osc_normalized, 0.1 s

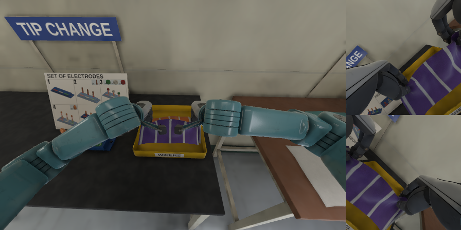R 479 -84 192, 21 0 -98, 98 -1 21, 0, tips 16 41 123, 21 55 125, 4 53 124. L 480 92 192, 21 0 -98, -98 1 -21, 0, tips 16 -40 123, 21 -53 125, 4 -55 124. Base. Head 0 43. Camera 156 0 536, 73 0 -68, 0 -100 0

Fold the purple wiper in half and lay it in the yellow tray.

[0.025, 0.001, -0.071, -0.001, 0.020, -0.006, 1.00, 0.000, 0.000, 0.000, 0.000, 0.000, 0.000, 0.000, 0.000, 0.000, 0.030, 0.000, -0.074, 0.000, 0.019, -0.005, 1.00, 0.000, 0.000, 0.000, 0.000, 0.000, 0.000, 0.000, 0.000, 0.000, 0.000, 0.000, 0.000, 0.000, 0.000]
